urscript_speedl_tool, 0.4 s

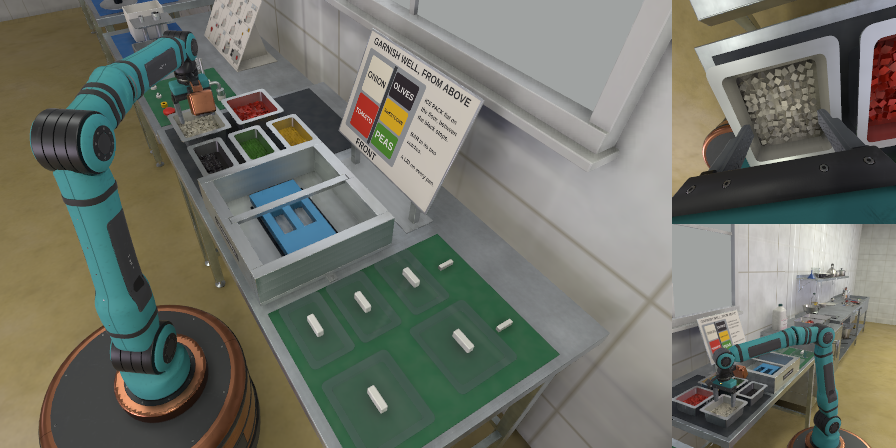R -448 798 1269, 0 100 -1, 86 0 50, 90. Base. Camera 887, 0 72 70, 100 0 0

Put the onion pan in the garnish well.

speedl(in_tool([0.000, 0.002, 0.033, 0.00, 0.00, 0.00]), a=5)
rq_move(47)
set_base([0.000, 0.000, 0.000])
